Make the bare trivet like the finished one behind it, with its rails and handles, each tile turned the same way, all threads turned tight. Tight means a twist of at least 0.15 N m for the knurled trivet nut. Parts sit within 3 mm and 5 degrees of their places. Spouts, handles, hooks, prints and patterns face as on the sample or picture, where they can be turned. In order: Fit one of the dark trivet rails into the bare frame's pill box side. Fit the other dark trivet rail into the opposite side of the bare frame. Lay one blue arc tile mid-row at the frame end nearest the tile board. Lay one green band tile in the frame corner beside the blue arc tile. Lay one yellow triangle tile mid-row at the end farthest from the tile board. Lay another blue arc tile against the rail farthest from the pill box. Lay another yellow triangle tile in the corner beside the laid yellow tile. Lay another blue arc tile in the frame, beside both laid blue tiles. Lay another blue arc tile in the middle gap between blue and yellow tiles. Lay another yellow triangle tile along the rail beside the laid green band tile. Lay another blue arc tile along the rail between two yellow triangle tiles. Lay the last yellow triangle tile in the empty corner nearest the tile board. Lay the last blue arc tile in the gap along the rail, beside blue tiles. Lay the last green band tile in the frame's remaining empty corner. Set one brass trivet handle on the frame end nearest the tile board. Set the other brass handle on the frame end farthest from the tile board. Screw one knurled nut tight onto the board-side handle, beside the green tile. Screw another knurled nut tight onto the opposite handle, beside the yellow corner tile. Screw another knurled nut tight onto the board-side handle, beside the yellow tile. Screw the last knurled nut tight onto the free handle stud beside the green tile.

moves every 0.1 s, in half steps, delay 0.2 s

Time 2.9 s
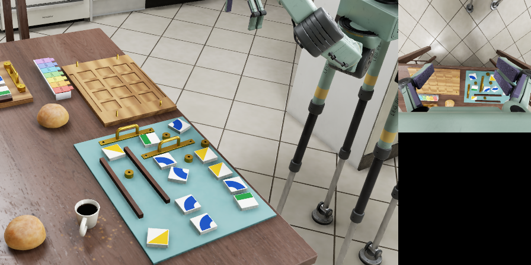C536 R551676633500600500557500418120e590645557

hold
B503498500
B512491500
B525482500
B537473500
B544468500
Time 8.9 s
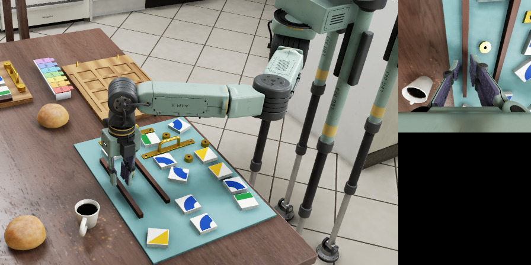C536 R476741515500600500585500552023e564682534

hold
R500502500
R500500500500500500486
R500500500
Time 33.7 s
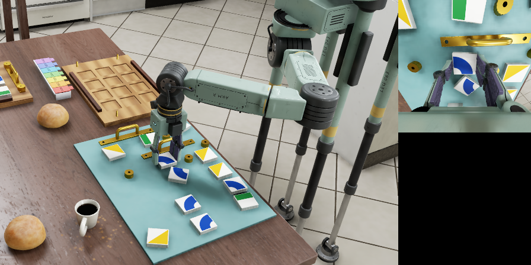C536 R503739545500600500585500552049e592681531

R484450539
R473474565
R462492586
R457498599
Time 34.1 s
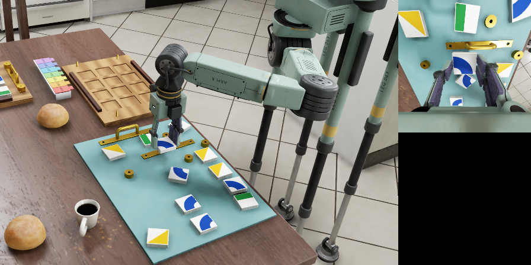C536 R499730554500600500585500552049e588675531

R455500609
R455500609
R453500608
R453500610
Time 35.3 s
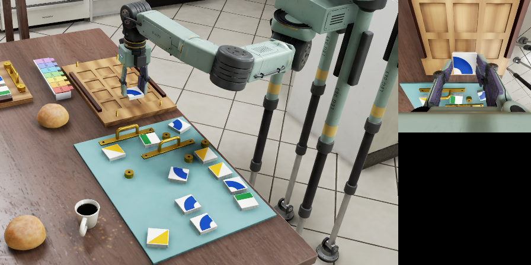C536 R473733614501600500585499552049e537671549

R498520504
R500510500
hold
hold
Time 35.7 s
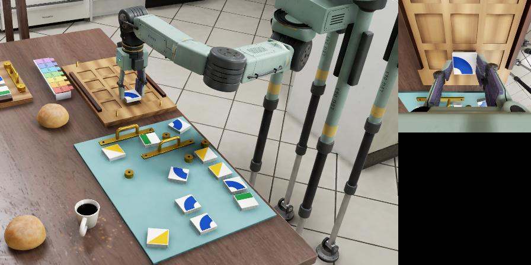C536 R472737615500600500585500552049e535673550

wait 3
R501502498
R501506498
R500510500
R500512500
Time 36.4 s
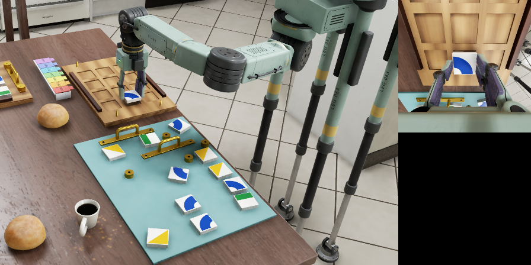C536 R472738615500600500585500552049e535674550

R500512500
R500512500
R500510500
hold
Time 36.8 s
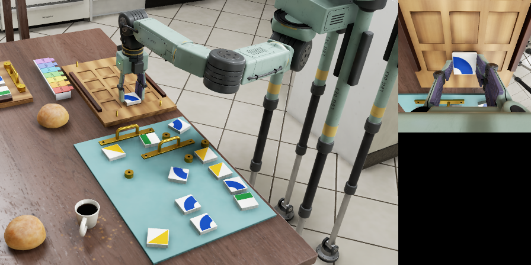C536 R472740615500600500585500552049e535675550

hold
R500500500500500500510
R500502500500500500504
hold
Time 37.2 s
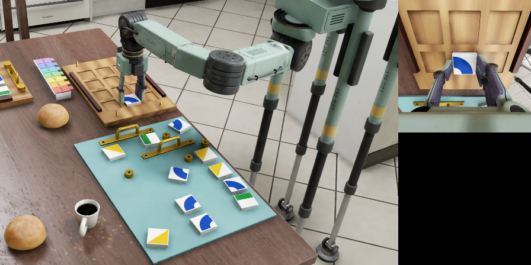C536 R472741615500600500585500552049e535675550

R500492500
R500480500
R510470487
R527466466
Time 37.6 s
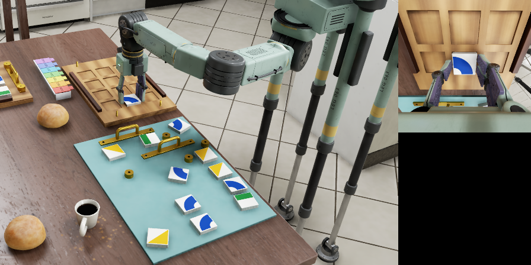C536 R472740615500600500585500552053e535674550

R545470443500502500500
R559476425500504500507
R567482415500504500500
R571486410500504500500
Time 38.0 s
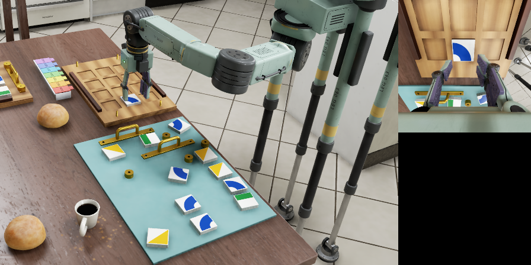C536 R481733604500600500586500551054e547671543

R571490410501504498500
R571492410499506497500
R571496410e612516470
R572496409498504499500
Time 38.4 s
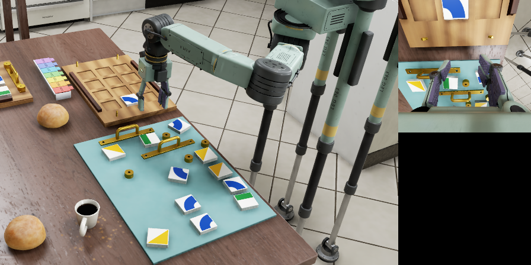C536 R494731589500600501587500549060e570672534

R571498410500504500500
R571498410501504498500
R571500410501504498500
R570502408498504499500
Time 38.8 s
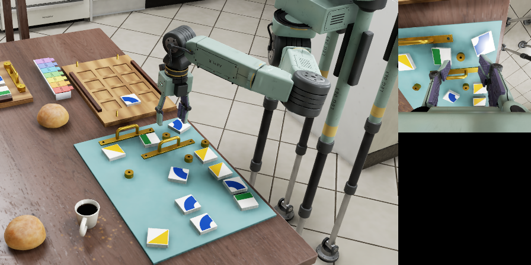C536 R509730570499600500589501546060e594675531

R570502410498506499500
R571500410
R572502409499504497500
R571504412498504499500
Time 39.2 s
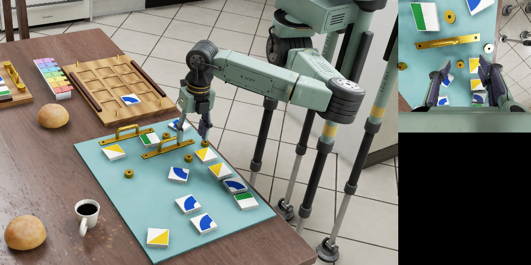C536 R526731549500600500590500543060e615679535

R572506409498504499500
R572506409500504500500
R571508410501506498500
R567512415
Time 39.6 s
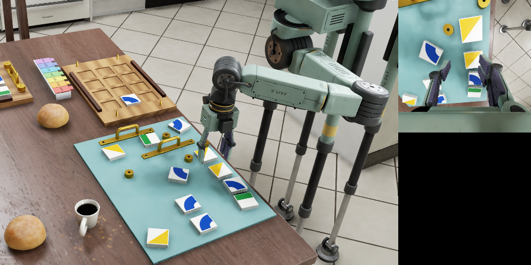C536 R539731533500600500592500540060e631682541

R563514420498504499500
R554514431
R538516449
R524520469
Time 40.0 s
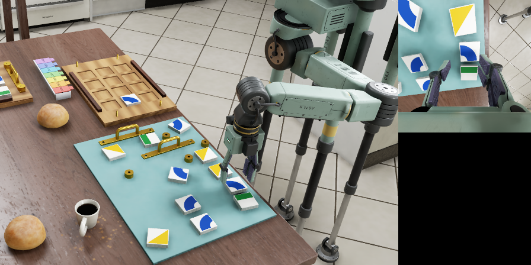C536 R554734515500600501593500537060e639685545

R511518485
R505510493
hold
R499500502
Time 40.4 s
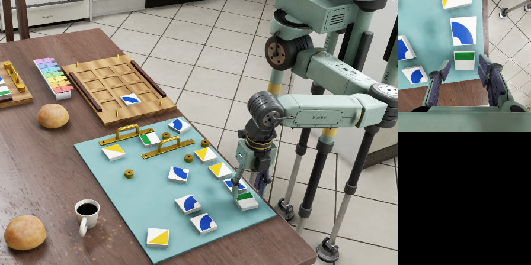C536 R558737511500600500593500537060e640686546

hold
hold
R500502500
R500512500
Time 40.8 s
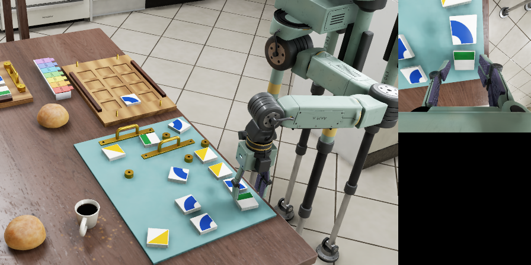C536 R558737511500600500593500537060e640686546

R498522499500498500500
R498526499
R500522500
R502512501
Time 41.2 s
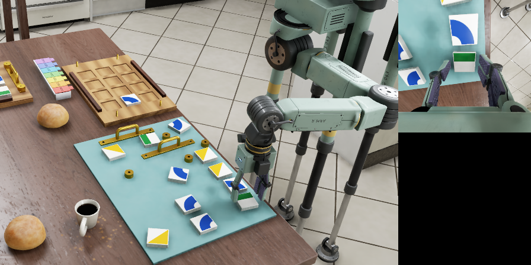C536 R558741511500600500593500538060e640688546

hold
hold
R500500500500500500484
hold
hold
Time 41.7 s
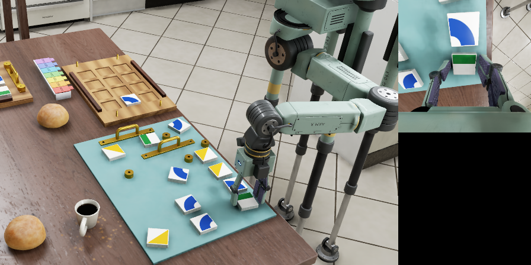C536 R558743511500600500593500538060e641689546

hold
hold
hold
R498500499500500500493
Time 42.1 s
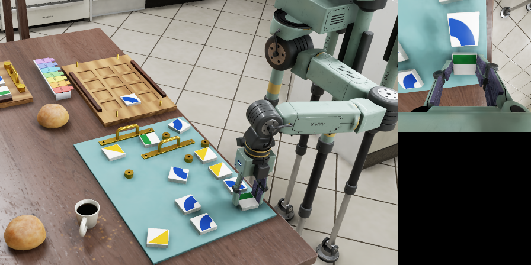C536 R558743511500600500593500538050e641689546

R498500499500500500504
R500498500
R500488500e500500500
R498476504500498500500e498494499
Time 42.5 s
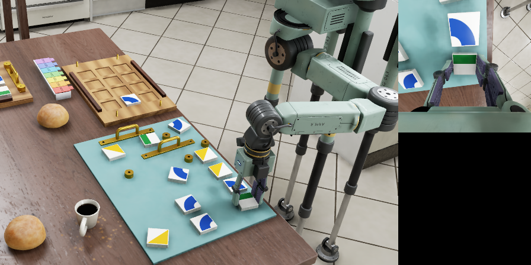C536 R558743511500600500593500538049e641689546

R485466515500496500500e488488493
R470462531500492500500
R450468549500482500500
R436476562500470500500
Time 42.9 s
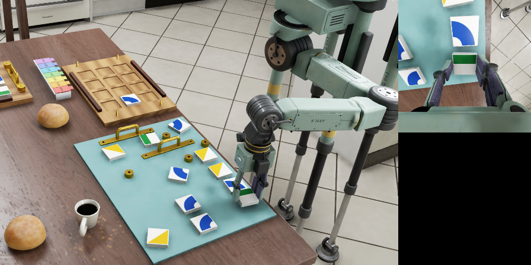C536 R555736514500600500591500541049e639687545

R428482570500462500500
R427484572500462500500
R430488571502462501500
R430490571502462501500
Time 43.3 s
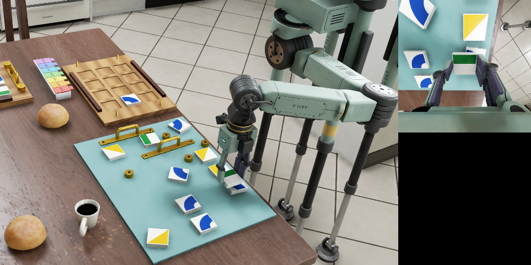C536 R541732527500600499579500561049e629682540

R427494572502460501500
R427494572500460500500
R430496571500462500500
R427496572499462502500
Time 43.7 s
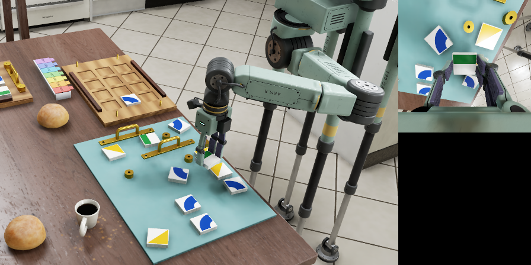C536 R528731539501600500562500578049e615677535

R428498570501460503500
R427500572502460501500
R431500569502462501500
R430500571499462502500
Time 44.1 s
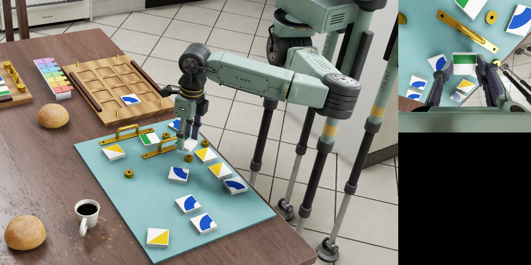C536 R511730556501600500535500594049e597673532

R427498572499460502500
R430500571500462500500
R430500571502462501500
R428500570501460503500
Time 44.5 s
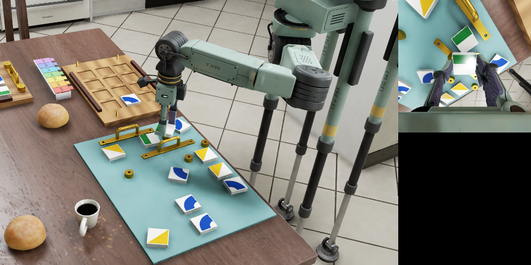C536 R498730568501600499512500599049e578669533

R428498570499460502500
R427498572499460502500
R427502572500462500500
R430504571502462501500e413502542
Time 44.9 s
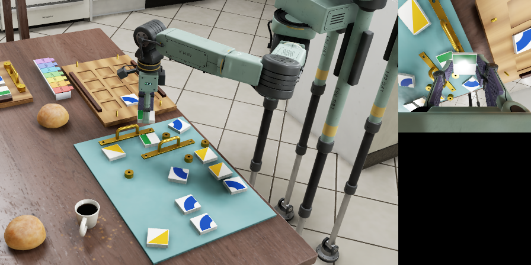C536 R481730584501600500481500598049e558666539

R433506570501462503500e419504545
R433510568499464502500
R439516559499472502500
R449522550500482500500
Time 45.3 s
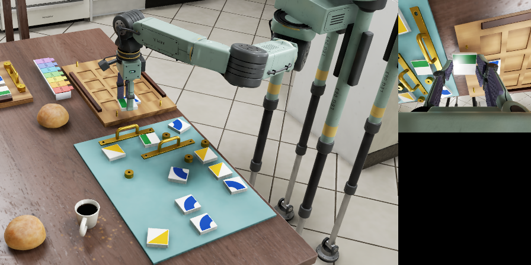C536 R468731597500600500458500591049e541666548

R468524530501492503500
R482522517501496503500
R493514506
R499506502
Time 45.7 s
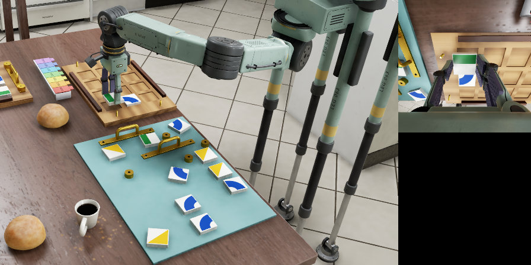C536 R459736606500600500448500585049e532668554

R501502498
hold
hold
hold
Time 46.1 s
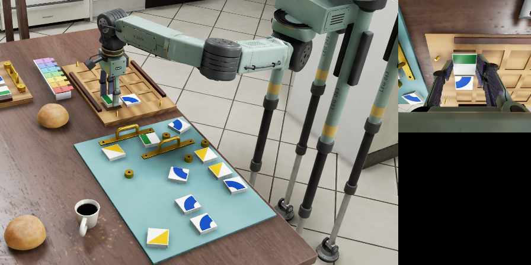C536 R458737606500600500447500585049e532669554

hold
R500502500
R500508500
R498512499
R499512502
R499510502
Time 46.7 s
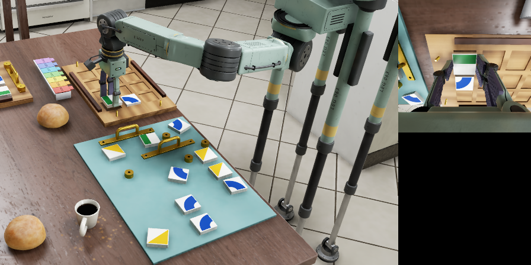C536 R458738606500600500447500585049e532669554

R500510500
R501510498
hold
R500502500
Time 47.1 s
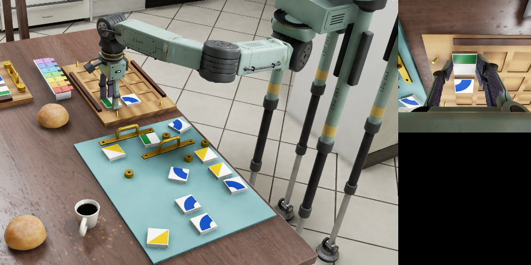C536 R458741606500600500447500585049e531670554

hold
hold
R500502500500500500510
R500502500500500500504
hold
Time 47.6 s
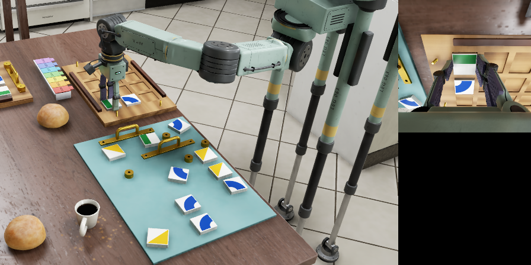C536 R458741606500600500447500585053e531670554

hold
R500496500
R500486500
R500474494
R502462473
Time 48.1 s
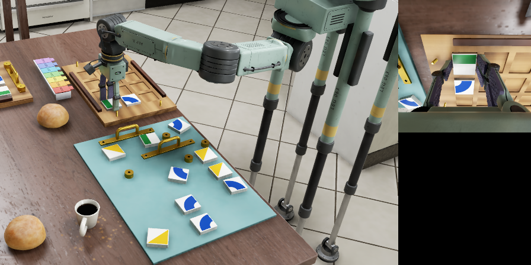C536 R458740606500600500447500585053e531670554

R508458449
R510466422500498500500
R513476404500498500506
R516486392
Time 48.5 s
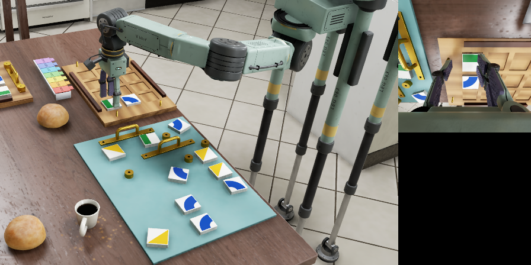C536 R460733597500600500447500585053e537667550

R517492390500498500500
R515498389
R515500389498496499500
R515502394
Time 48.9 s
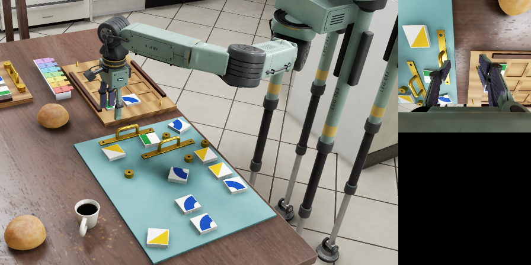C536 R463730574500600500446499584059e548667543

R515506400
R513518417500498500500
R508528438
R504530465
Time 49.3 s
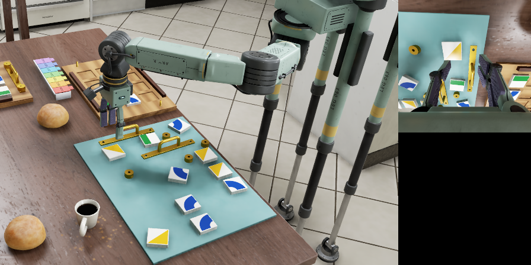C536 R467733553500600501444500583059e556669539

R502526484
R502516496
hold
R500502500
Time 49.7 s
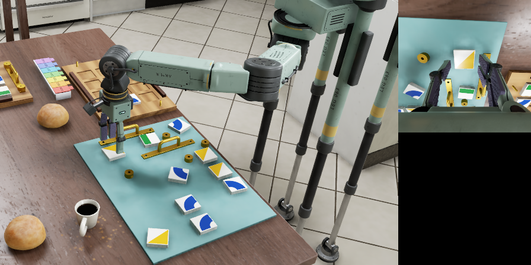C536 R467737549500600500444500583059e557671538

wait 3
R498510499
R498522499
R500526500
R500522500
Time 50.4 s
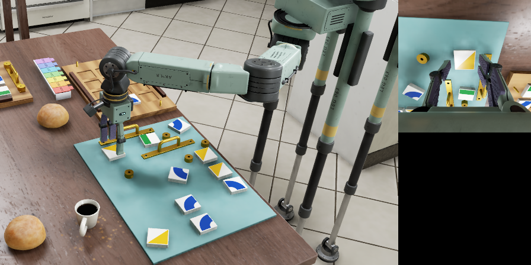C536 R467739549500600500444500583059e557673538

hold
hold
R500500500
R500500500500500500485
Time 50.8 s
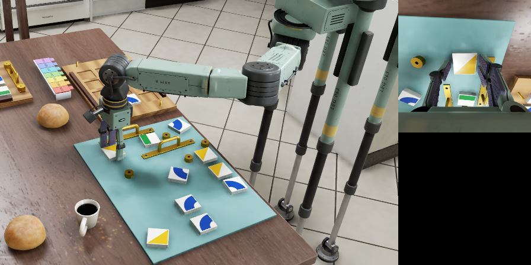C536 R467742549500600500444500583059e557674538

hold
hold
hold
hold
hold
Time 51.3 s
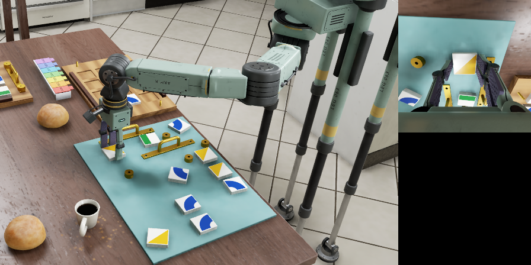C536 R467743549500600500444500583050e557674538

R500500500500500500493
R500500500500500500504
R500494500
R500484500
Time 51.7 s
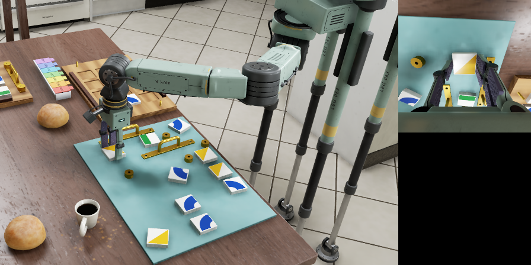C536 R467742549500600500444500583049e557674538

R500464504
R498444514
R494442534
R489460558
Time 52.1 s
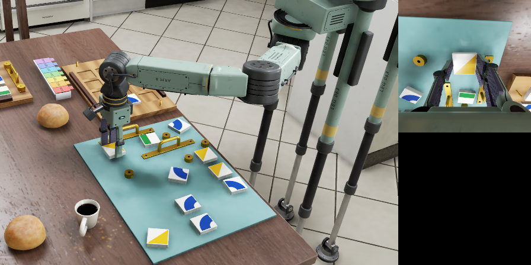C536 R467736550500600500444500583049e557671538

R484480582
R481494598500502500500e459498520
R481498609
R480500611
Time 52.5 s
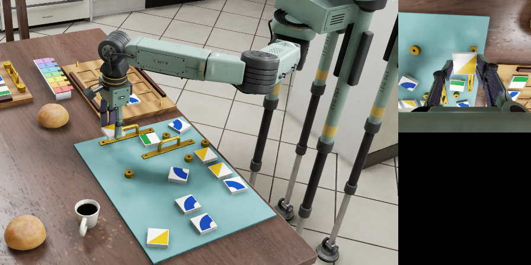C536 R464730562500600500444500583049e551667542

R480498611501502498500
R482500607
R481500609502502501500
R481500609
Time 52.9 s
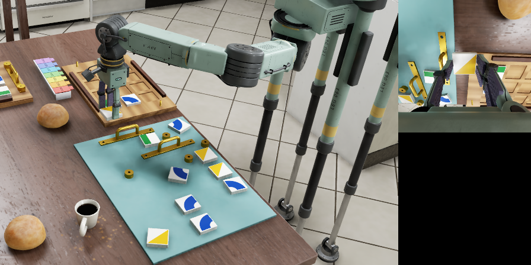C536 R460730585501600500445501584049e540666548

R481500609
R480500606500502500500
R479500608
R482500607
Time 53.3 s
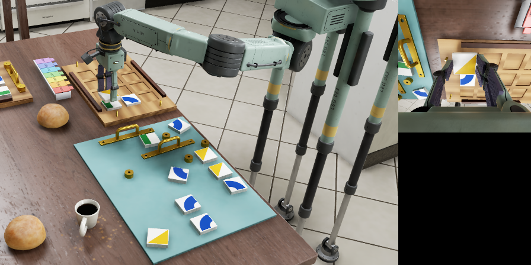C536 R456730608500600500446500584049e529665558

R482502607
R481506609
R481510605
R481512605502502501500
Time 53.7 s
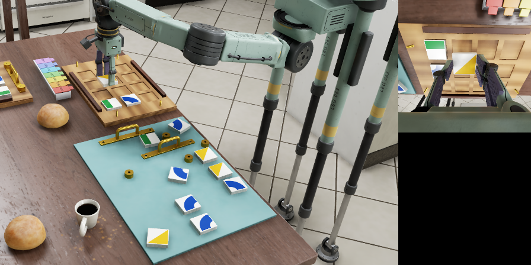C536 R451731633500600500446501584049e517666572

R483512595
R486516581
R492518557
R494520534
